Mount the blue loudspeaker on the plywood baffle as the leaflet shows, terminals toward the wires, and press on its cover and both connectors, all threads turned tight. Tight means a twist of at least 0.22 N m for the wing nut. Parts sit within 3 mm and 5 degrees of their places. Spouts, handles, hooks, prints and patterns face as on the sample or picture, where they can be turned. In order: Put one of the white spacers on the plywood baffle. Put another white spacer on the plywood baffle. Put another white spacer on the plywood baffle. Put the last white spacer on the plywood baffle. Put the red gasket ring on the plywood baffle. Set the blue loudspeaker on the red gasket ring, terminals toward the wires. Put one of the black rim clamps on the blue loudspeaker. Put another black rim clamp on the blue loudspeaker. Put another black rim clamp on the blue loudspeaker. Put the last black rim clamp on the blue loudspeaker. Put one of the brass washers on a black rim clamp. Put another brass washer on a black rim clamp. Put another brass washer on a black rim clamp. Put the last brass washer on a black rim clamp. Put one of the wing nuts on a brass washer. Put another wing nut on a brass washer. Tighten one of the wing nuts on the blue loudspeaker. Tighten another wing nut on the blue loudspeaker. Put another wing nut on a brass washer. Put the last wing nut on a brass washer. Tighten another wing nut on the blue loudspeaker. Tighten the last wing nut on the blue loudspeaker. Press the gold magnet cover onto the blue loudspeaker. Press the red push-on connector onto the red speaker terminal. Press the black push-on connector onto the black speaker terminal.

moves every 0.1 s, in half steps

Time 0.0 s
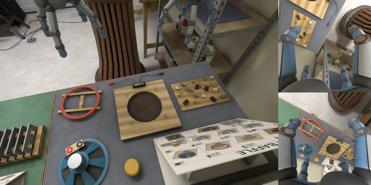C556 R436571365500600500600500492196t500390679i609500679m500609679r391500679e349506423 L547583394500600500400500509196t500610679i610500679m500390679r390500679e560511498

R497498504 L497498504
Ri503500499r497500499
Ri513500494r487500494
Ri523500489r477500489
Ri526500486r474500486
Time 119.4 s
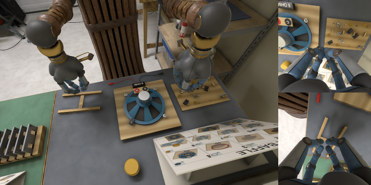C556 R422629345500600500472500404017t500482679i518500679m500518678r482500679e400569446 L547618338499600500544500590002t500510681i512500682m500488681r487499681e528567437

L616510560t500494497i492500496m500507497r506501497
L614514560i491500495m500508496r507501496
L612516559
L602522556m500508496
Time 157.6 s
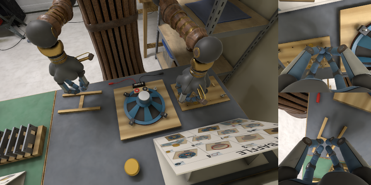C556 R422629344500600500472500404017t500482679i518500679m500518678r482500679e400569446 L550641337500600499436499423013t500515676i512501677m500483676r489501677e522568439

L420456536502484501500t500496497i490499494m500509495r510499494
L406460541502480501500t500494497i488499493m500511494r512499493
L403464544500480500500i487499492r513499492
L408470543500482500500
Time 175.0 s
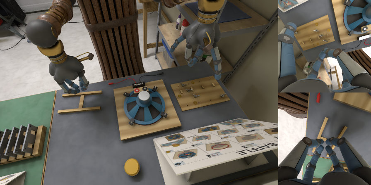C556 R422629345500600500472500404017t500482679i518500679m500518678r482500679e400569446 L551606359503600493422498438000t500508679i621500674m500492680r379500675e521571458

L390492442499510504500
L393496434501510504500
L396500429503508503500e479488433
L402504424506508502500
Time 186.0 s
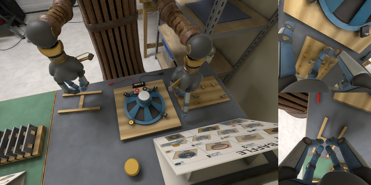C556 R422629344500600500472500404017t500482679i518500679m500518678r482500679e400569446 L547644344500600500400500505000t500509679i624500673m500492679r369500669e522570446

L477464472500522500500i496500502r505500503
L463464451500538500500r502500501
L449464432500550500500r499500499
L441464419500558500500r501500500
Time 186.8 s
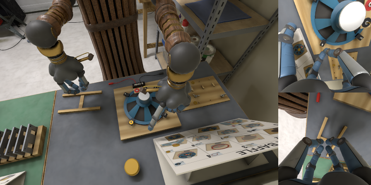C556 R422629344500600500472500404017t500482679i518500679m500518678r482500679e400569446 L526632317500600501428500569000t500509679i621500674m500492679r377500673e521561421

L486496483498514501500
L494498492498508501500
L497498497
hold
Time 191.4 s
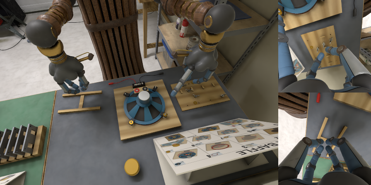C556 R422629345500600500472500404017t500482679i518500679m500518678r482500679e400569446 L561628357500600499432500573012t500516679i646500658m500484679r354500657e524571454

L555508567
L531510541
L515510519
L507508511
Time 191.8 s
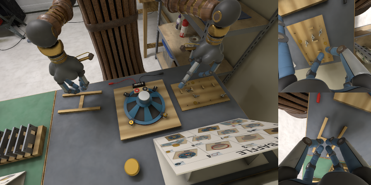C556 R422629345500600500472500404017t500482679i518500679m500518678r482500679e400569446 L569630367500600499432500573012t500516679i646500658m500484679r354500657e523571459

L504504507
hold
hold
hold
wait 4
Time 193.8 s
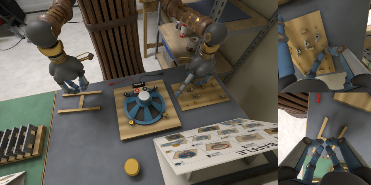C556 R422629345500600500472500404017t500482679i518500679m500518678r482500679e400569446 L569648367500600500431500573010t500515678i646500658m500485678r354500657e523572460

Lt500496500m500504500
Lt500496501m500504501
Lt500496501m500504501
Lt500496500m500504500
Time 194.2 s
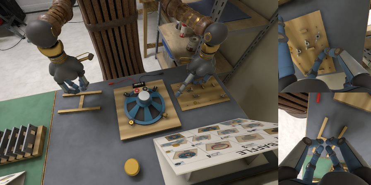C556 R422629345500600500472500404017t500482679i518500679m500518678r482500679e400569446 L569648367500600500431500573000t500509679i646500658m500491679r354500657e523572460

Lt500498499m500504498
Lt500495496i495500504m500508495r504500503
Li492500506r508500507
Lt500494497i492500506
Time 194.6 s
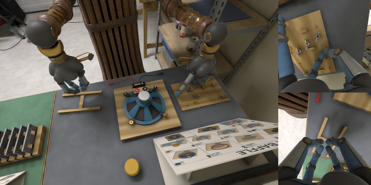C556 R422629345500600500472500404017t500482679i518500679m500518678r482500679e400569446 L569648367500600500431500573000t500509679i641500661m500491679r357500660e523572460

Li492500506r508500506
Li492500506r508500506
Li492500505r507500505
L499498504i492500505r508500505
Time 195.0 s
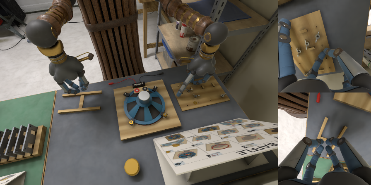C556 R422629345500600500472500404017t500482679i518500679m500518678r482500679e400569446 L569648367500600500431500573000t500508679i632500668m500491679r367500668e523572460

L499484504i492500505
L499470502
L499464502i494500503r505500503
L499462502
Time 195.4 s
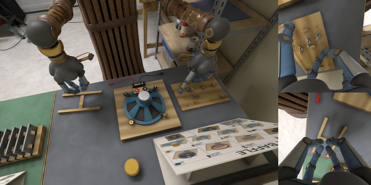C556 R422629344500600500472500404017t500482679i518500679m500518678r482500679e400569446 L569643367500600500431500573000t500508679i624500673m500491679r373500672e522572461

L499462502
L499464502
L500464500
L499464502
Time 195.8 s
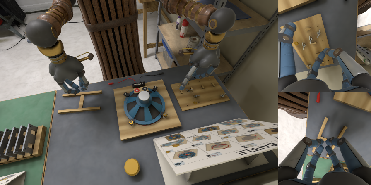C556 R422629345500600500472500404017t500482679i518500679m500518678r482500679e400569446 L569635367500600500432500573000t500508679i621500674m500491679r376500674e522572461

L499464502
L499464502
L498464501
L496466501
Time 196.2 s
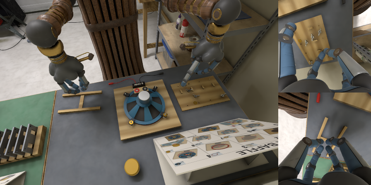C556 R422629345500600500472500404017t500482679i518500679m500518678r482500679e400569446 L569627367500600500432500573000t500508679i621500674m500491679r376500674e523572460

L494466500502498501500
L484466497
L473470494500498500500
L451474489500496500500
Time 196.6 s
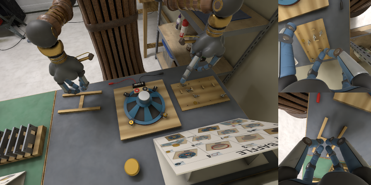C556 R422629344500600500472500404017t500482679i518500679m500518678r482500679e400569446 L565620366500600500431500572000t500508679i621500674m500491679r376500674e523571459

L422478483500494500500
L396480477500492500500
L383482473499490502500
L379484472499490502500
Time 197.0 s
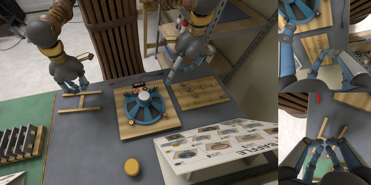C556 R422629345500600500472500404017t500482679i518500679m500518678r482500679e400569446 L544615361500600500426500567000t500508679i621500674m500491679r376500674e521572459

L377488471499490502500
L377494471499490502500
L377498471499490502500
L378504469499490502500
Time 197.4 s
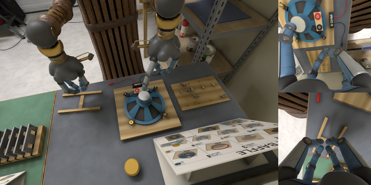C556 R422629344500600500472500404017t500482679i518500679m500518678r482500679e400569446 L516614354500600500421500561000t500508679i621500674m500491679r376500674e518571455

L377512471499492502500
L377516471499492502500
L379520472499490502500
L393534474499492502500
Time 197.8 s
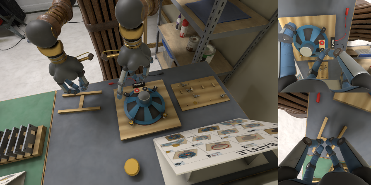C556 R422629344500600500472500404017t500482679i518500679m500518678r482500679e400569446 L489618348501600501416500555000t500508679i621500674m500491679r376500674e515569445

L418554479497494503500
L450558487497496503500
L480544498
L498528501
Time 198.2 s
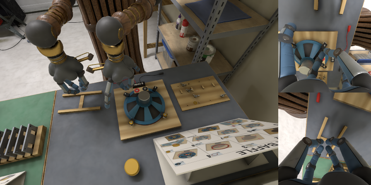C556 R422629344500600500472500404017t500482679i518500679m500518678r482500679e400569446 L476629344501600501415500552000t500508679i621500674m500491679r376500674e513568441

L501518502
L502510501
hold
hold
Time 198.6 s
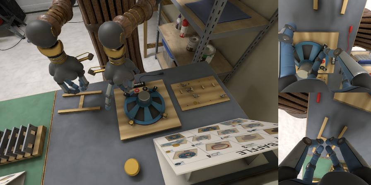C556 R422629344500600500472500404017t500482679i518500679m500518678r482500679e400569446 L476632344500600500415500552000t500508679i621500674m500491679r376500674e513568441

hold
hold
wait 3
L501502502
L501506502
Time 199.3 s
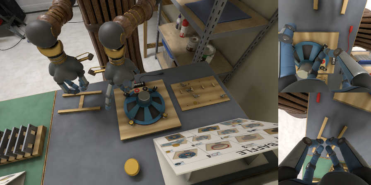C556 R422629344500600500472500404017t500482679i518500679m500518678r482500679e400569446 L476632344500600500415500552000t500508679i621500674m500491679r376500674e513568442

L503508505
L503510505
L501510502
L501510502
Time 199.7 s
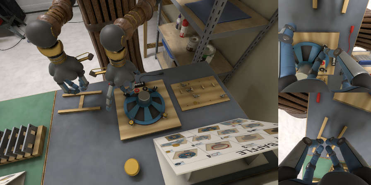C556 R422629344500600500472500404017t500482679i518500679m500518678r482500679e400569446 L476635344500600500415500552000t500508679i621500674m500491679r376500674e513569442

L501510502
L501510502
L501508502
L501508502
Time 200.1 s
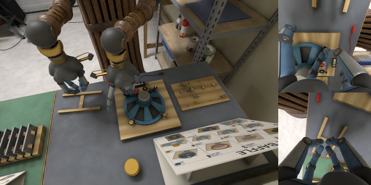C556 R422629344500600500472500404017t500482679i518500679m500518678r482500679e400569446 L476637344500600500415500552000t500508679i621500674m500491679r376500674e513569442

L501510502
L501510502
L501506502
hold
hold
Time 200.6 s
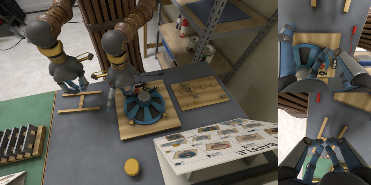C556 R422629344500600500472500404017t500482679i518500679m500518678r482500679e400569446 L476639344500600500415500552000t500508679i621500674m500491679r376500674e513569442

Lt500495497r501500500
Lt500498498i507500496m500504497r494500496
Lt500504499i518500489m500498499r485500490
Lt500507500i518500489m500494500r481500487
Lt500507501i514500490m500493501r483500487
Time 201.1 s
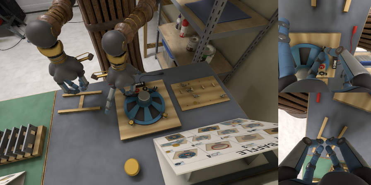C556 R422629344500600500472500404017t500482679i518500679m500518678r482500679e400569446 L477639344500600500415500552006t500513678i638500664m500488678r361500663e513569442

Li510500492r490500492
hold
hold
L499494502
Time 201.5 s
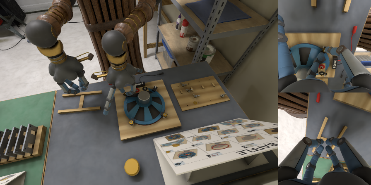C556 R422629344500600500472500404017t500482679i518500679m500518678r482500679e400569446 L476639344500600500415500552012t500516679i645500658m500484679r354500657e513569442

L501478502
L503458503
L508436502500504500500
L523424501500512500500
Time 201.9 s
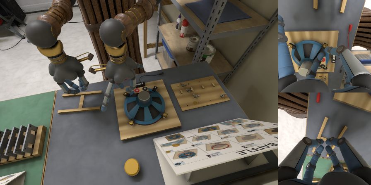C556 R422629344500600500472500404017t500482679i518500679m500518678r482500679e400569446 L478628344500600499416500555013t500516679i645500658m500484679r354500657e513569442

L560436495502530501500
L595458491502546499500
L614472491501556498500
L620480490500558500500
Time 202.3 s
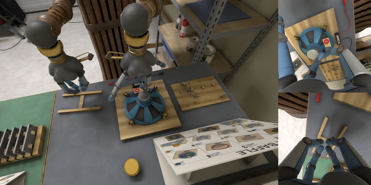C556 R422629344500600500472500404017t500482679i518500679m500518678r482500679e400569446 L499619342499600500442500581013t500516679i645500658m500484679r354500657e516569443

L618484490500558500500
L618488490501560498500
L619494488501560498500
L619500488501560498500
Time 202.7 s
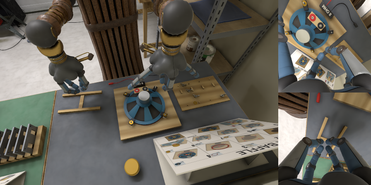C556 R422629344500600500472500404017t500482679i518500679m500518678r482500679e400569446 L525617339499600500484500599013t500516679i645500658m500484679r354500657e522568441

L618506490501560498500
L618512490501558498500
L618516490499558498500
L612520490499556498500
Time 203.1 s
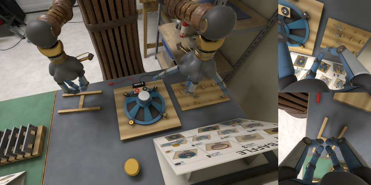C556 R422629344500600500472500404017t500482679i518500679m500518678r482500679e400569446 L552621336499600500530500595013t500516679i645500658m500484679r354500657e528567437

L595530491499548498500
L573538495499538498500
L540532498499522498500
L512524502
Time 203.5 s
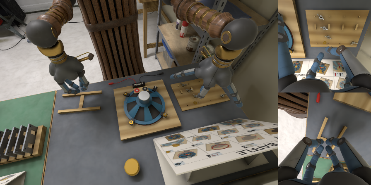C556 R422629344500600500472500404017t500482679i518500679m500518678r482500679e400569446 L565628335499600501552500586013t500516679i645500658m500484679r354500657e534565434

L499516502499502498500
L499510502
L499504502500500500500
hold
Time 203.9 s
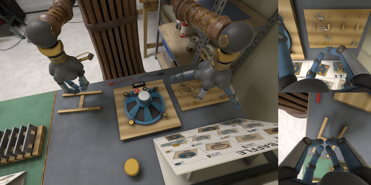C556 R422629345500600500472500404017t500482679i518500679m500518678r482500679e400569446 L565630335500600501552500585013t500516679i645500658m500484679r354500657e534565434

hold
hold
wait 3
L499516502
L498536501
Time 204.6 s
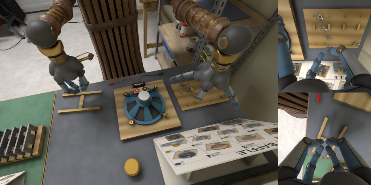C556 R422629345500600500472500404017t500482679i518500679m500518678r482500679e400569446 L565633335500600501552500585013t500516679i645500658m500484679r354500657e534565434

L498550501
L499556502
L499548502
L498538501
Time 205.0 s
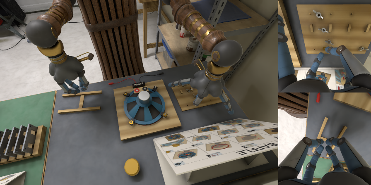C556 R422629344500600500472500404017t500482679i518500679m500518678r482500679e400569446 L565645335500600501552499585013t500516679i645500658m500484679r354500657e534565434

L499530502
L499524502
L499512502
hold
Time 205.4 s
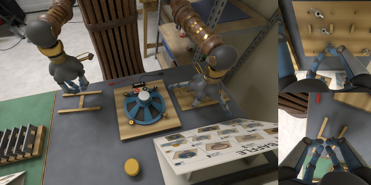C556 R422629345500600500472500404017t500482679i518500679m500518678r482500679e400569446 L565648335500600500552500585012t500516679i645500658m500485679r354500657e534565433

Lt500495500m500505500
L499506502
Lt500495500m500505500
Lt500495500m500505500
